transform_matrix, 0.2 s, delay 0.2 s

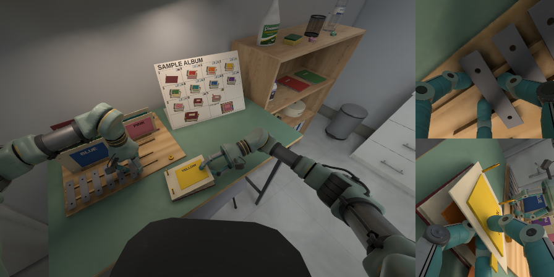R 442 39 39, -38 87 -31, 70 49 52, 2, tips 0 -9 146, 10 5 147, -7 1 146. L 443 310 24, 0 0 -100, -50 87 0, 33, tips 0 25 147, 22 -13 147, -20 -12 147. Base. Camera 106 5 560, 68 4 -73, 5 -100 0
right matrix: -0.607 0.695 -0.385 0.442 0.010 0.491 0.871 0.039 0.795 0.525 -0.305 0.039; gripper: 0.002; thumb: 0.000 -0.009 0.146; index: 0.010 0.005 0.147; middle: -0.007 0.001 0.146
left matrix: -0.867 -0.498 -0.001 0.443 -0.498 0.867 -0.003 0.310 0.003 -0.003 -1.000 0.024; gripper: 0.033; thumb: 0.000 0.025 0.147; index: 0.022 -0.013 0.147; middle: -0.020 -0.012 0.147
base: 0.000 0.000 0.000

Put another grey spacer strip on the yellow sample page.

right matrix: -0.615 0.691 -0.379 0.442 0.033 0.503 0.864 0.038 0.788 0.519 -0.332 0.036; gripper: 0.006; thumb: 0.000 -0.011 0.147; index: 0.013 0.006 0.147; middle: -0.009 0.002 0.146
left matrix: -0.867 -0.498 -0.001 0.443 -0.498 0.867 -0.004 0.310 0.003 -0.003 -1.000 0.024; gripper: 0.014; thumb: 0.000 0.018 0.144; index: 0.015 -0.009 0.145; middle: -0.015 -0.008 0.144
